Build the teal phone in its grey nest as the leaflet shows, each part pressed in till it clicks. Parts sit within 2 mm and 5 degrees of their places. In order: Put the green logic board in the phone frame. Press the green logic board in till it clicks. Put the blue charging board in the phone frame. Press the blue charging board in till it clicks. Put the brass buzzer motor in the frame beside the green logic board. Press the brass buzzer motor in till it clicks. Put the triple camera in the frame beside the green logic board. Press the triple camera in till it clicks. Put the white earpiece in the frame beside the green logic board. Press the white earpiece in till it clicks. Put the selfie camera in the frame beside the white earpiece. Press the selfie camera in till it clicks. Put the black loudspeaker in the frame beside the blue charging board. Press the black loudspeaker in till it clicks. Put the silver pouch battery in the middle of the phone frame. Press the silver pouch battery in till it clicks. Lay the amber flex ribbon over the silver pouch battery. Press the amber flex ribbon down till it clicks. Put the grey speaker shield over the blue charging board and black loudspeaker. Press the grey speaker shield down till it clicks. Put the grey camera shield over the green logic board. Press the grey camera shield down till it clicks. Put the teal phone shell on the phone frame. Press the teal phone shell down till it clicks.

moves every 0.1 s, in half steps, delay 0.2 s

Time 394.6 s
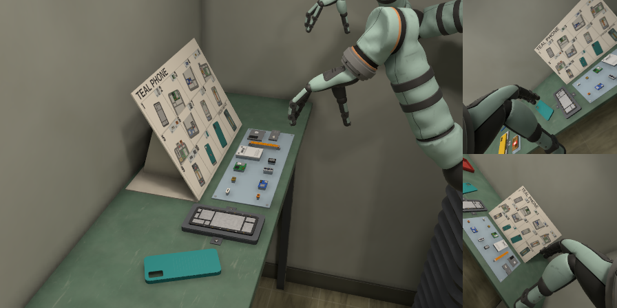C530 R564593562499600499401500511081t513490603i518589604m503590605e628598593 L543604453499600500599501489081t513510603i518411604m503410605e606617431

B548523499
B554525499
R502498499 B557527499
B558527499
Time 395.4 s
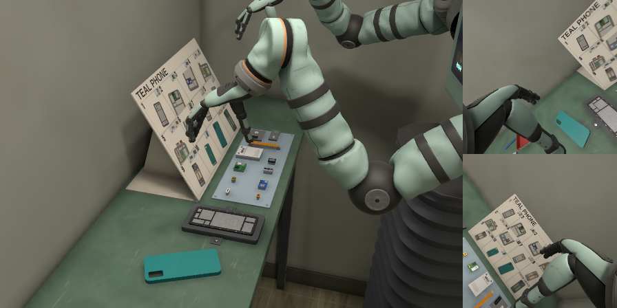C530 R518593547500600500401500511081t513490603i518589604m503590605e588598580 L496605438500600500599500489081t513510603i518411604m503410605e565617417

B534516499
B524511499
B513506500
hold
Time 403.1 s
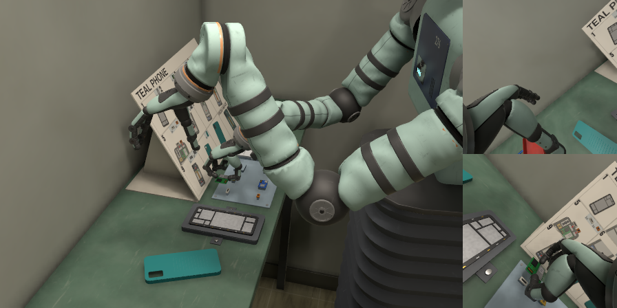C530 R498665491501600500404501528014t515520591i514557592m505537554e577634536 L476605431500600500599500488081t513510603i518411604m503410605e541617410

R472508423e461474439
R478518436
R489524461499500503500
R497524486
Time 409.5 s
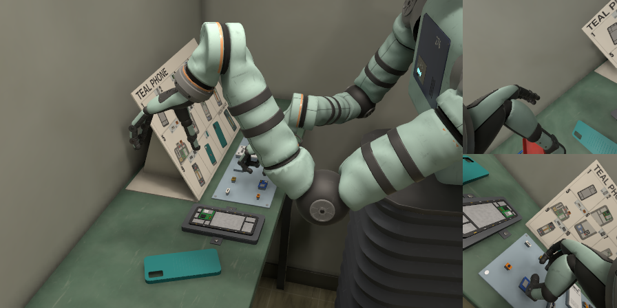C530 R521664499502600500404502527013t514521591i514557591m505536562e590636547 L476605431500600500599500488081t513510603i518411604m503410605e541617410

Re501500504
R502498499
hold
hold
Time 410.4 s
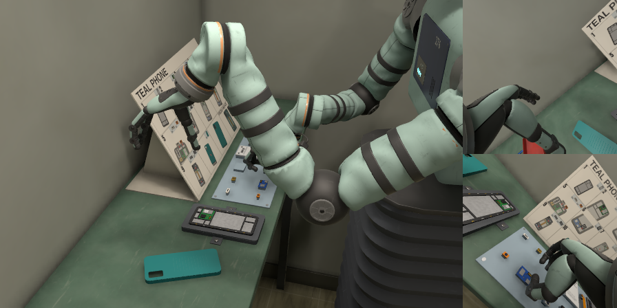C530 R524666502501600500404501527013t514521591i514558591m505537562e594636551 L476605431500600500599500488081t513510603i518411604m503410605e541617410

R502518499
hold
hold
Rt500503500i500498500
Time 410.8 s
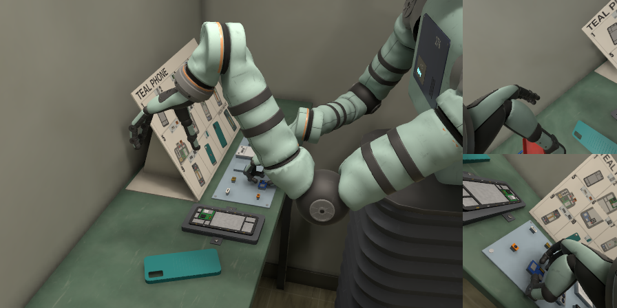C530 R524674502500600500404500527013t514521591i514558591m505537562e595636552 L476605431500600500599500488081t513510603i518411604m503410605e541617410

Rt501505500i501495500
hold
Ri500495500
Rt499498500i500495500
Rt500498499i500499500
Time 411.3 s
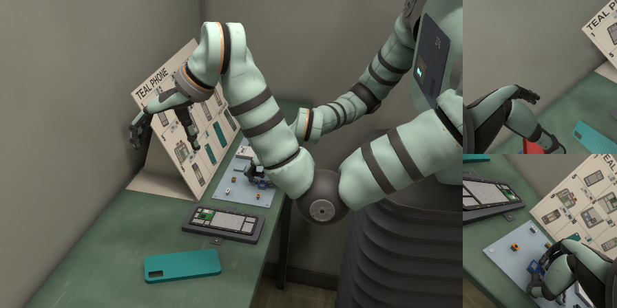C530 R524674502500600500404500527008t515525591i515553591m505537562e595636552 L476605431500600500599500488081t513510603i518411604m503410605e541617410

Rt500501499i501498499m500500499
Rt500504498m500500497
R502496499t501505498i501496498
R502484499t500505498i500495498m500500497
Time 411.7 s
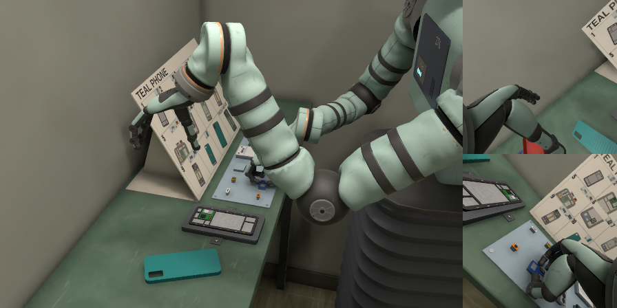C530 R524674502500600500404500527008t514523590i515552592m505536562e595636552 L476605431500600500599500488081t513510603i518411604m503410605e541617410

R501472496i500494497m500500497e492498496
R497462480t500504499i501494498e483502480
R491460461t500503499i501495498m500500497e477508457
R484470434e467512435
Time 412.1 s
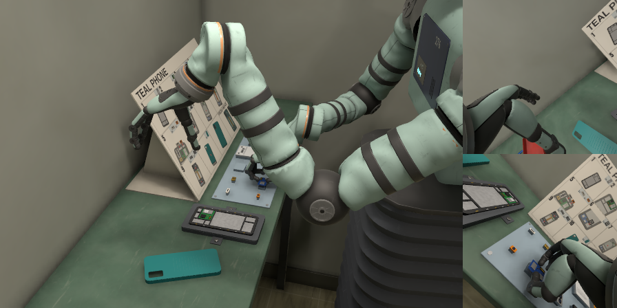C530 R524671501500600500404500527007t515524590i515552592m505537559e595636552 L476605431500600500599500488081t513510603i518411604m503410605e541617410

R479480414e460508420
R479490408t500505498i501495497e459504417
R479496406i501494497m500501499e460496419
R479498406e460490420
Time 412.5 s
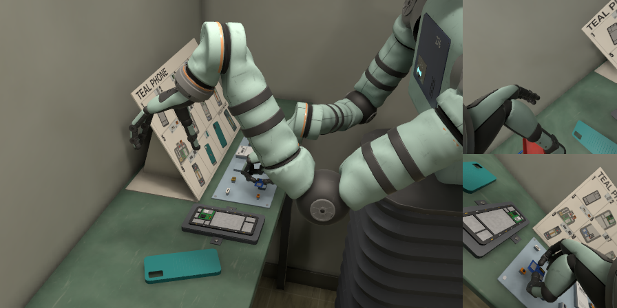C530 R520665488500600500404500528007t515524591i515552592m505537556e588638539 L476605431500600500599500488081t513510603i518411604m503410605e541617410

R480498410t500506497m500501498e460484425
R484508421e464482438
R487518437e465478459
R492524463e466480486
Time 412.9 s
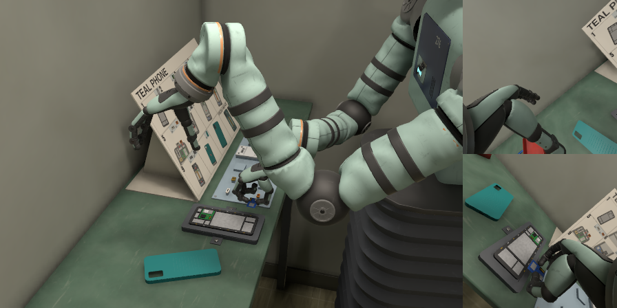C530 R515665468500600501404500528008t515524591i515552592m505538555e580636521 L476605431500600500599500488081t513510603i518411604m503410605e541617410

R497526486e477488501
R500516500
hold
R503498501500500500500
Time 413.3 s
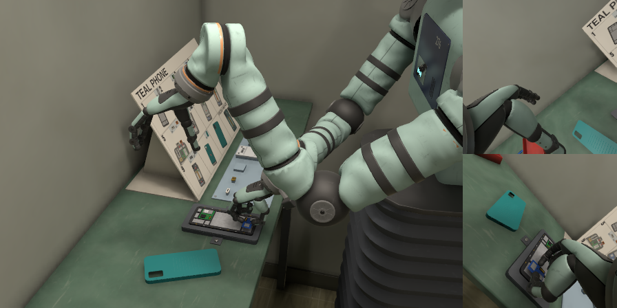C530 R513671458500600501404500528008t515524591i515552592m505538554e573633516 L476605431500600500599500488081t513510603i518411604m503410605e541617410

hold
R503496501
hold
hold
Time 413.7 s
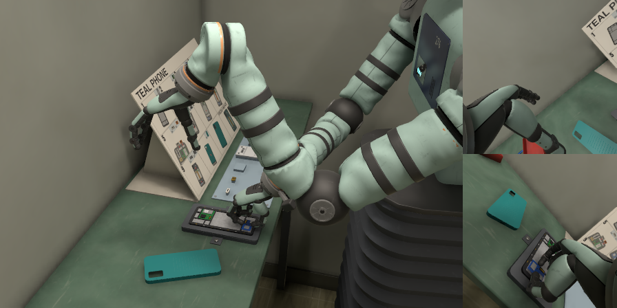C530 R513671458500600501404500528008t515524591i515552592m505538554e573633516 L476605431500600500599500488081t513510603i518411604m503410605e541617410

R503500501495494504500
R503502503489488506500
R501502504491492505500
R501502504t500505498i501495498m500500499
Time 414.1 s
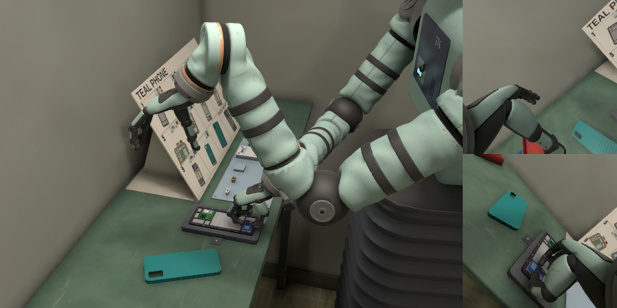C530 R513672458498600498403499525008t515524591i515552592m505538554e573633518 L476605431500600500599500488081t513510603i518411604m503410605e541617410

R503500501t500502499i500498499
Rt500499500i500501500m500500501
Rt500498500i500502500m500500501
Rt500497500i500503500
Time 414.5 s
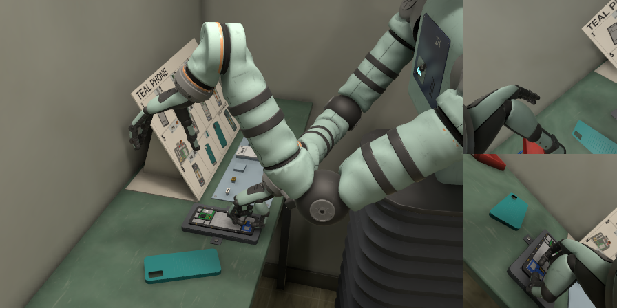C530 R513673458497600496403498523008t515524591i515552592m505538553e573633521 L476605431500600500599500488081t513510603i518411604m503410605e541617410

Rt499496500i499505500m500500501
hold
Rt499500500m500499503
R502496499m500500505
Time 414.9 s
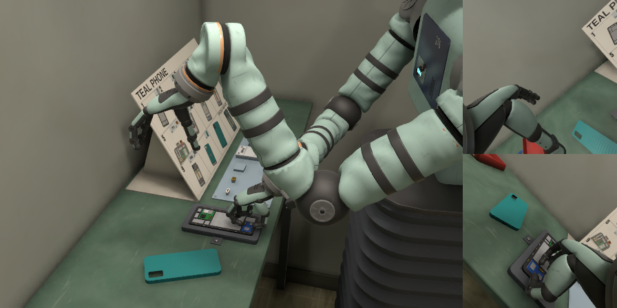C530 R513673458497600496403498523014t515520591i514556592m505538554e573633521 L476605431500600500599500488081t513510603i518411604m503410605e541617410

R502492499m500500505
R503488501499500498500m500500505
R511486501500500487500
R518488498501498477500
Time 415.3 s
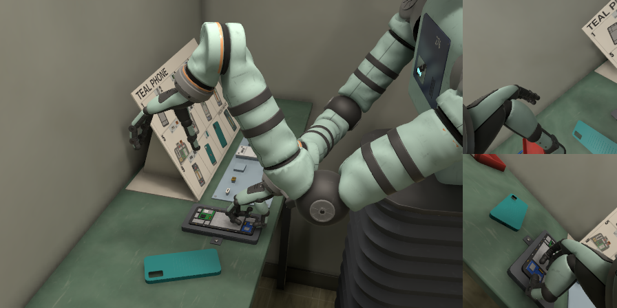C530 R513671458497600495403499523013t514521591i514557592m505537560e573633521 L476605431500600500599500488081t513510603i518411604m503410605e541617410

R522494497502498474500m500500501
R521500495501500477500
R514500497
R506498500501500496500
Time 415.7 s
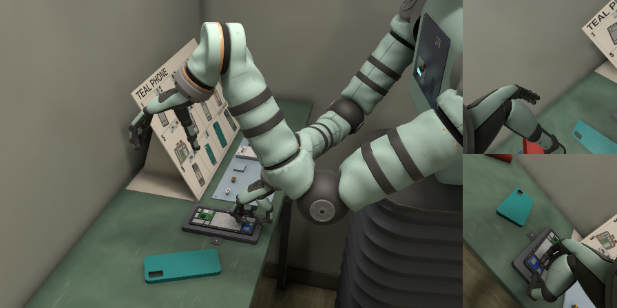C530 R517671458513599496403514522013t514521591i514557592m505537562e574633518 L476605431500600500599500488081t513510603i518411604m503410605e541617410

hold
hold
hold
R502506499
R502516499
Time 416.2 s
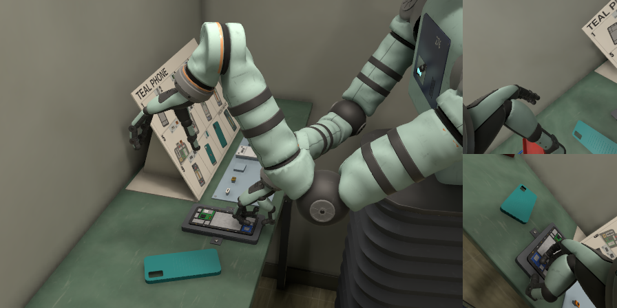C530 R518671457517598496404518522013t514522591i514557592m505537562e575634516 L476605431500600500599500488081t513510603i518411604m503410605e541617410

R501522502
R503528501
R505528503
R507528502i499504505
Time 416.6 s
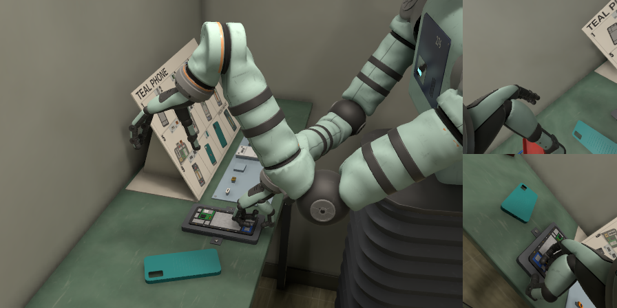C530 R518673457516599496404517522012t514522591i515555589m505537562e575633516 L476605431500600500599500488081t513510603i518411604m503410605e541617410

Ri498505507
Ri498506508
R506524500i498508509
Ri498509509
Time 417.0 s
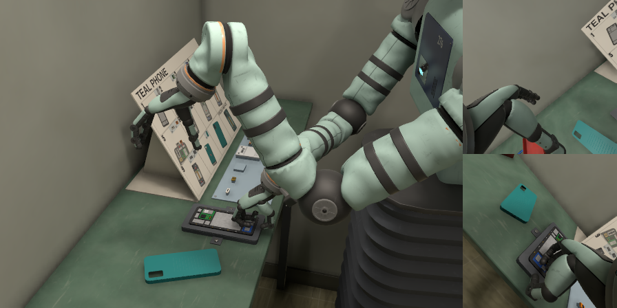C530 R517673457514599496404515522011t514522591i515553587m505537562e575633516 L476605431500600500599500488081t513510603i518411604m503410605e541617409

Ri498510509
R505526503i498511508
R505522503i497512508
R505502503502500493500i497513508
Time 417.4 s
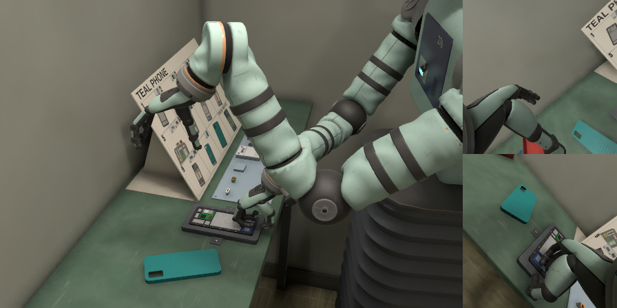C530 R518673457514599496404514522011t514522591i515553589m505537562e575633516 L476605431500600500599500488081t513510603i518411604m503410605e541617410

R504478507501502496500t501503500i499504506
R496458531502502499500t500502499i500499500
R488448559503502503500t501505499i502491495m500500499
R485460581503502508500t500507498i502489494m500500497e501502554
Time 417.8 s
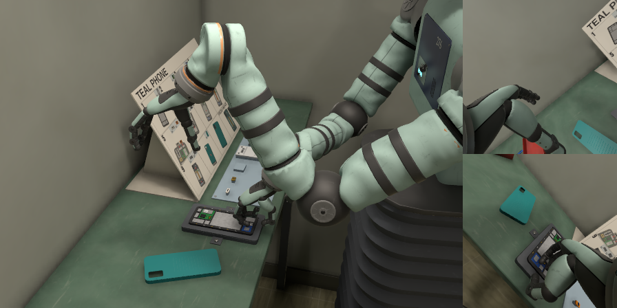C530 R518670458515599496404515523013t514523591i514559596m505537562e576634516 L476605431500600500599500488081t513510603i518411604m503410605e541617410

R483480592503502508500t500501501i500498499m500500501e501498571
R480492597503502508500t500498501i500499500e503496577
R478496598503504509500t500499500i500499500m500500501e505492578
R478498596505504509500t500499500i500501500m500500501e507488578
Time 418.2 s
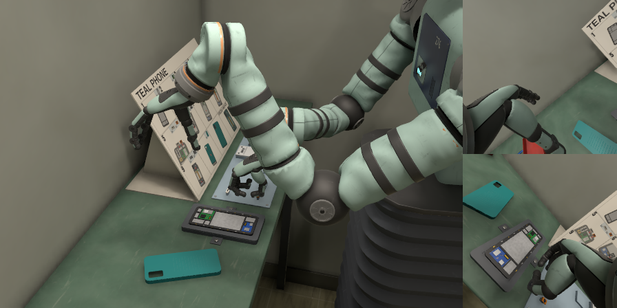C530 R513663476510599498403510524004t515527590i515550591m505537561e577635527 L476605431500600500599500488081t513510603i518411604m503410605e541617410

R477498594503502508500t500501500
R481498587503502508500
R485498575502502506500
R491502554501502504500
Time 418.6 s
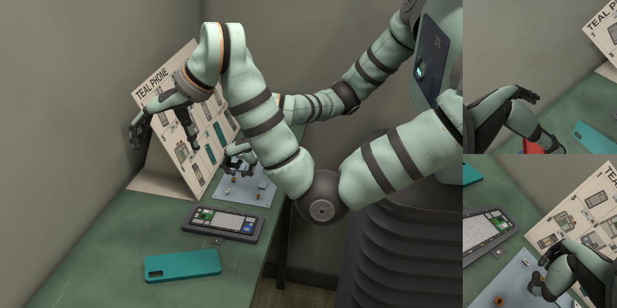C530 R507663499503600500404503527006t515526590i515552591m505537562e580632547 L476605431500600500599500488081t513510603i518411604m503410605e541617410

R493502534501502504500
R497500516
hold
hold
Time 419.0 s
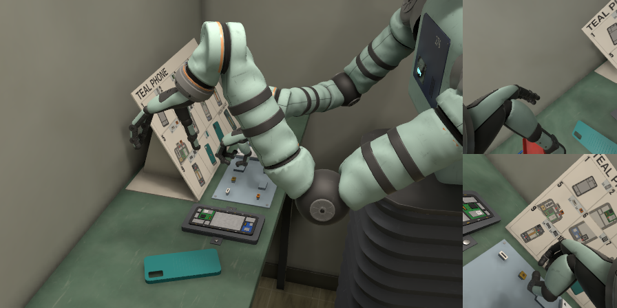C530 R505664508500600500404500528006t515526590i515552591m505537563e581630553 L476605432500600500599500488081t513510603i518411604m503410605e541617410

hold
hold
hold
R501498497
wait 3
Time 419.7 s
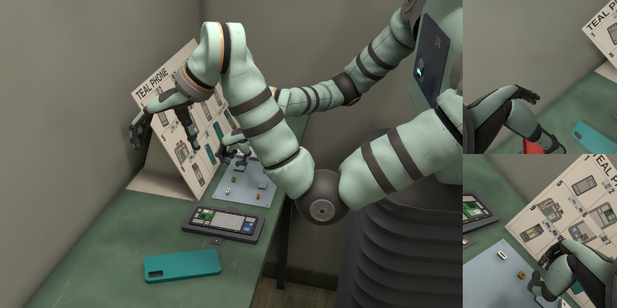C530 R505664508500600500404500528006t515526590i515552591m505537563e581630553 L476605431500600500599500488081t513510603i518411604m503410605e541617410

R505518496
R507538496e503500503
R505542496
R504534499500498500500
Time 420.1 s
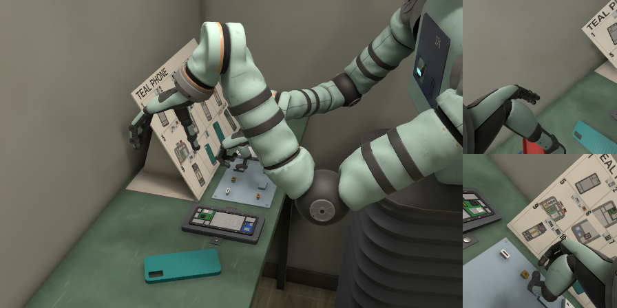C530 R506667507500600500404500528006t515526590i515552591m505537563e582630553 L476605431500600500599500488081t513510603i518411604m503410605e541617410

R502518499
hold
hold
Rt500503500i500498500
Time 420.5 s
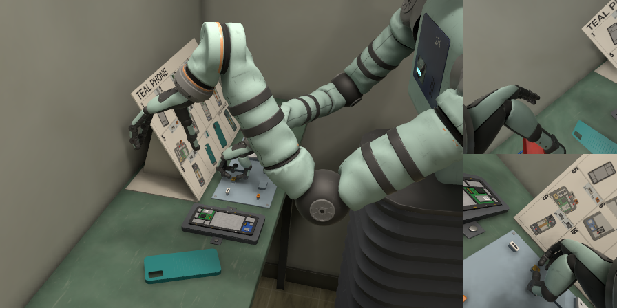C530 R506674507500600501404500527006t515526590i515552591m505537563e582630553 L476605431500600500599500488081t513510603i518411604m503410605e541617410

Rt500505500i500495500
hold
Ri501495500
Rt500498500i500499500
Rt500501499i500498499m500500499
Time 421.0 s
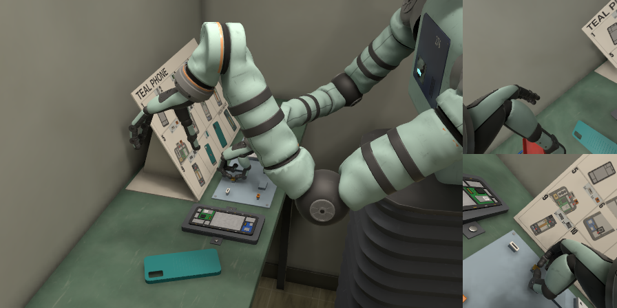C530 R506673507500600501404500527000t515530591i515549592m505537563e582630553 L476605431500600500599500488081t513510603i518411604m503410605e541617410

Rt501504497i501496497m500500497
R502498499t501507497i501494497
R502496499m500500497
R502484499m500500497
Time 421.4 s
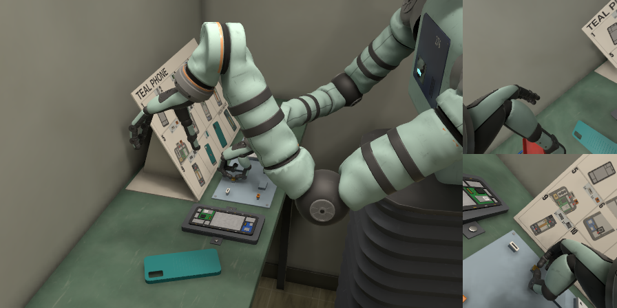C530 R506673507500600501404500527000t515529590i516548592m506537560e582630553 L476605431500600500599500488081t513510603i518411604m503410605e541617410

R501472496
R494462477500502500500m500500497
R488460453
R479470431
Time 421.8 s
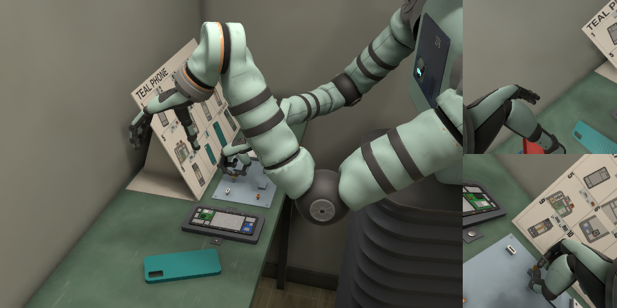C530 R505669505501600500404500527000t515529591i515548592m506537557e581631551 L476605432500600500599500488081t513510603i518411604m503410605e541617410

R473486414500502500500m500500498e453496429
R472492406e450490422
R472496404501502502500e455488418
R472498406m500501498e459482417
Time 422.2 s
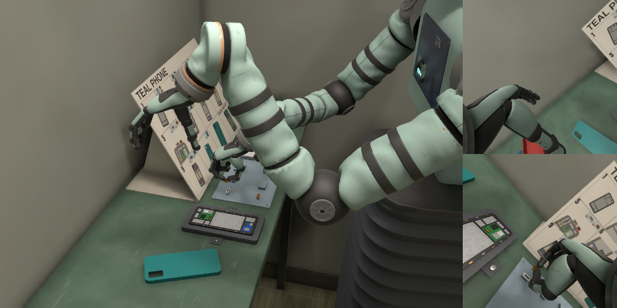C530 R500665490501600500404501528000t515529591i515548592m506537555e574631540 L476605431500600500599500488081t513510603i518411604m503410605e541617410

R474498410498502501500e460474419
R477506419498502501500e465472427
R480516435e471472440
R489524461501502502500e478476465
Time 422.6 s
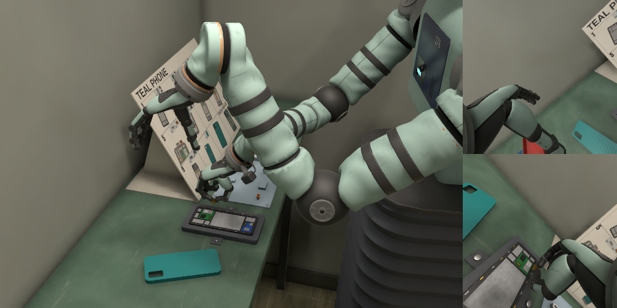C530 R494665470501600501405501530001t515529591i515548592m506538553e565627522 L476605431500600500599500488081t513510603i518411604m503410605e541617410

R497524484e482482491
R499514498498500501500e488490502
hold
hold
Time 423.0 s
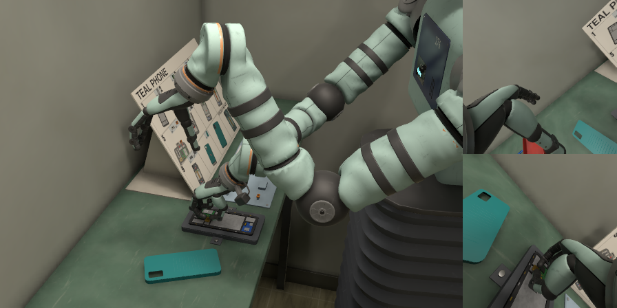C530 R491671462500600501405500531001t515529591i515548592m506538553e560622514 L476605431500600500599500488081t513510603i518411604m503410605e541617410

R503498501
hold
R501500502496498501500
R499502503494496502500
R501502504
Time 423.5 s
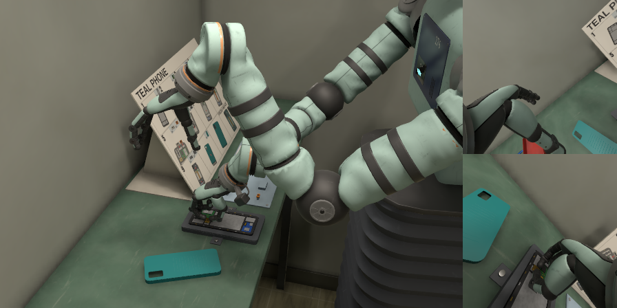C530 R491671462500600501405500531001t515529591i515548592m506538553e560622514 L476605431500600500599500488081t513510603i518411604m503410605e541617410

R503500503t500505498i501495498
R503500501498500501500t500502499i500498499
Rt500499500i500501500
Rt500498500i500502500
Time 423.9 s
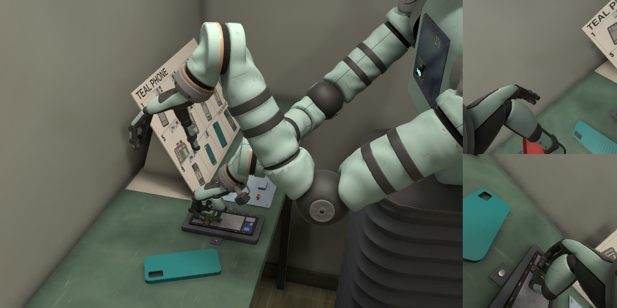C530 R491672463500600498404500529001t515529591i515548592m506538553e560622516 L476605431500600500599500488081t513510603i518411604m503410605e541617410

Rt500497500i500503500
Rt500497500i499504500m500499502
Rm500499504
Rt500499500m500499506
